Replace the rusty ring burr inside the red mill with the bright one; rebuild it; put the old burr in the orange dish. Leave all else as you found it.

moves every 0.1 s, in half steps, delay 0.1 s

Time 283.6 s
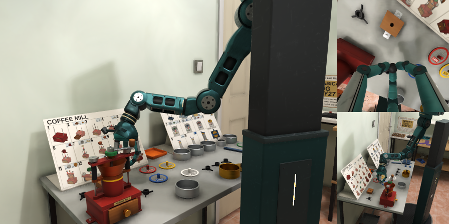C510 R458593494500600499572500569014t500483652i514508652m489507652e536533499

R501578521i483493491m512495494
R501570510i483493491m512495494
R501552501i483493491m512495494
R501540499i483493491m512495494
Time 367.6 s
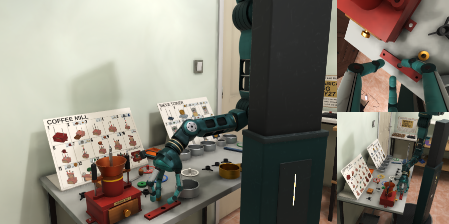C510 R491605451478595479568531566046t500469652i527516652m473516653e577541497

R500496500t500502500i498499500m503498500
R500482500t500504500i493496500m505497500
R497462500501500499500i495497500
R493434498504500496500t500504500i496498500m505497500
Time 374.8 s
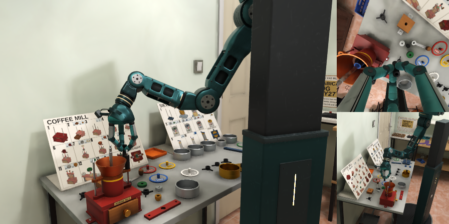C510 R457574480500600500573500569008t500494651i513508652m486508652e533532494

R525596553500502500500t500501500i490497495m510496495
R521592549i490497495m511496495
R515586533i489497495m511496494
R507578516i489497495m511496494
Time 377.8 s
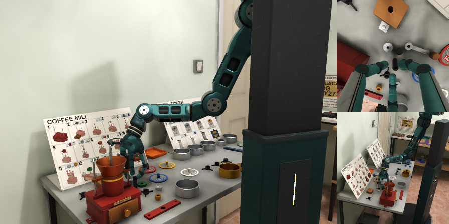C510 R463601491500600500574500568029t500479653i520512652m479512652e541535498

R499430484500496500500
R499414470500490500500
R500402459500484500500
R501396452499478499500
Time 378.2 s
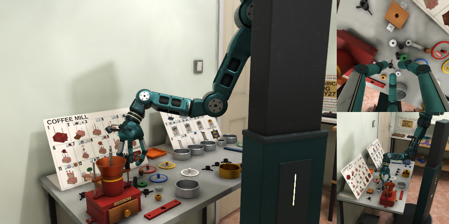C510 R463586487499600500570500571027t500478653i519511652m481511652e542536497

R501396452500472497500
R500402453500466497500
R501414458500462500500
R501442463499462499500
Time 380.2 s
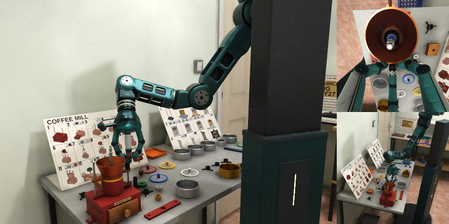C510 R464574463500600500483500599027t500478653i519511652m481511652e526527489

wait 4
Rt500505500i496498500m503498500
hold
Rt500505500m503498500
Rt500505500i496498500m503498500
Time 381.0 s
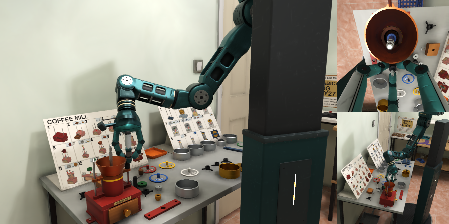C510 R464574463500600500484500599021t500482653i516509652m483510652e526527489

Rt500501500i496498500m503498500
Ri501500500m503498500
Rm504498500
Rt500500499m504498500
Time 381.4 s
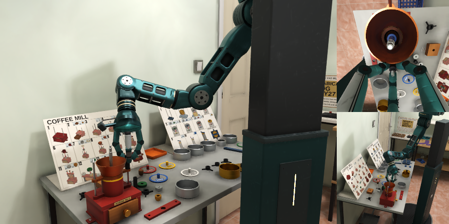C510 R464574463500600500484500599017t500483653i515509653m486508652e526527489

hold
Rm504498500
Rm504498500
Rm504498500
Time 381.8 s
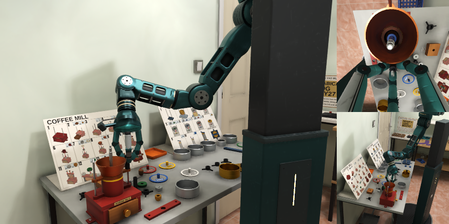C510 R464574463500600500484500599015t500483652i516509653m490506652e526527489

Rm504498500
Rm504498500
Rt500503499i496498498m503498498
Rt500506497i492495496m506496495
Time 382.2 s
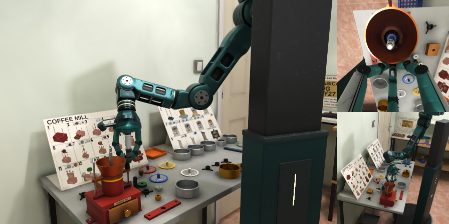C510 R464574463500600500484500599012t500483652i516509652m494504653e526527489

Rt500505498i494497498m504498497
hold
R500498500t500505498i495497498m504497497
R500484500500502500500t500506497i494496496m506497496
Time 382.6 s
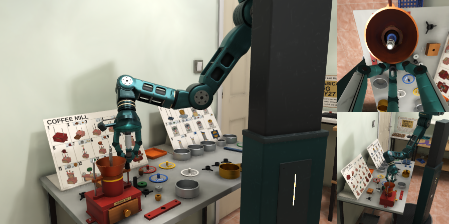C510 R464574463500600500484500599009t500484652i514508652m495503651e526527489

R500466500500504500500
R499448499500512500500i494496497m505497497
R500438500500520500500
R499434501500526500500
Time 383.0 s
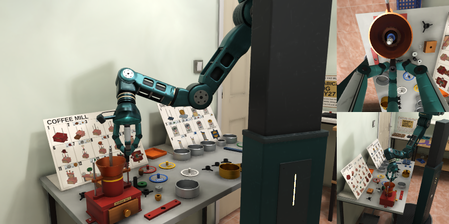C510 R465566463500600500489500599008t500484652i514508651m495503651e526527489

R499434501500526500500t500507497i492495496m506496496
R500444500500522500500t500505498i494496497m504497498
R504454502500520500500
R514468509500518500500m504497498
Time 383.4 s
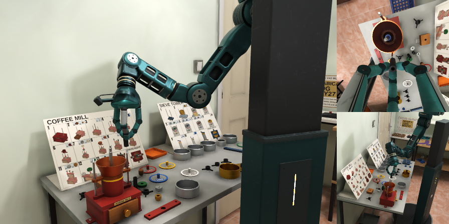C510 R464555463500600500505500600008t500484651i514508651m495503651e524526489

R522482518500520500500t500506498
R533506526500520500500
R540530531501522499500
R542560532501522499500
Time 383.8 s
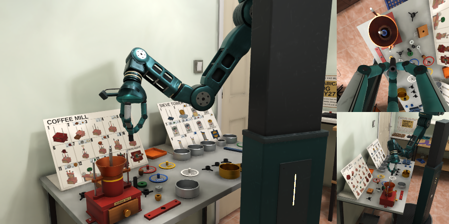C510 R468551466499600500519500598008t500484652i514508651m495503651e528528490

R539582529500520500500
R537596528500518500500
R535600525500518500500
R532604525500518500500
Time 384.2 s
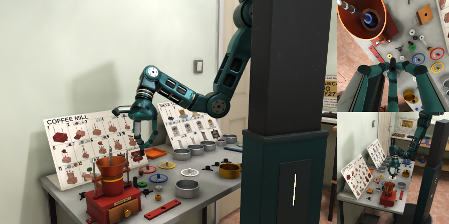C510 R477566472500600500533500594008t500484652i514508651m495503651e543536494

R530604524500518500500t500506497i493496496m503497497
R528600521501516501500t500507497i492495496m505496497
R522594518501512501500t500508496i491494495m506495496
R514584512t500509496i490494495m507495496
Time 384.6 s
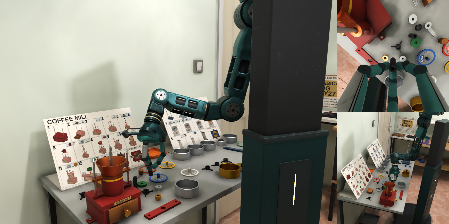C510 R483588477501600500545500589008t500484652i514508651m495503651e556540495

R507572504499504501500m506495496
R503554500i490493495m506495496
R500540500500500500500m506495496
R499528499t500507496i492494495m504496497
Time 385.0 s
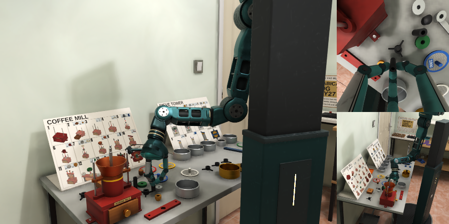C510 R485604478500600500548500588007t500485652i513508651m496502651e559540496

R500522500t500506497i494496496m502497498
R500512500i494495496m502497498
Rm502497498
Ri494495497m502497498
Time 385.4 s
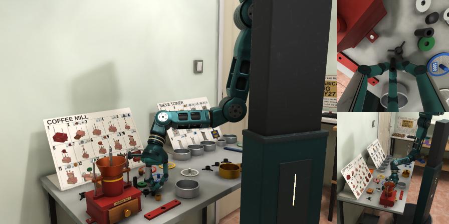C510 R485608478501600500548500588008t500485652i514508651m495503651e559540496

Ri494495497m502497498
Ri494495497m502497498
Ri493495496m502497498
Rm502497498
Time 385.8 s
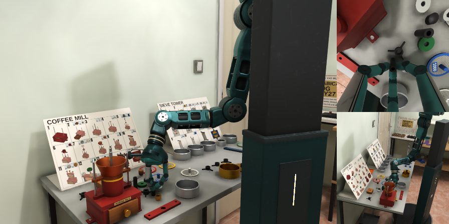C510 R485608478500600500548500588008t500485652i514508651m495503651e559540496

Rm502497498
Ri493495497m502497499
Ri494495497m502497499
Rt500505498i495496498m502497499
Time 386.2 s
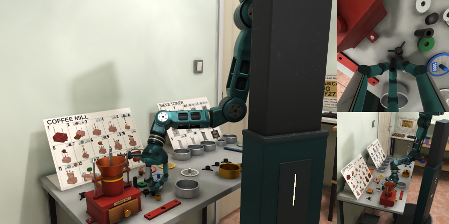C510 R485608478500600500548500588008t500485652i514508651m495503651e559540496

Rt500502499i498499499m501499499
Rt500499500i500500499m500500499
Rt500499500i501501500m499501500
Rt500498500i502501500m498501500
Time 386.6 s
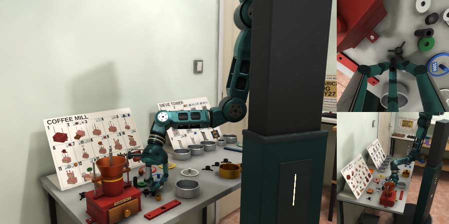C510 R485608478500600500548500588009t500484652i514508651m495503651e559540496

Rt500498500i502501500m497502500
R500498500t500495500i504502500m494504500
R500484500i504502500m489506501
R500470500t500498501i503501501
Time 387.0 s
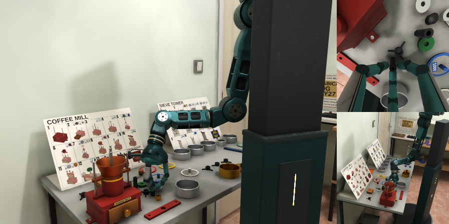C510 R485608478500600500548500588018t500480652i517510651m491505651e559540496

R500464500i500500501m493504501
R501468501i500500501m496502501
R501480501
hold
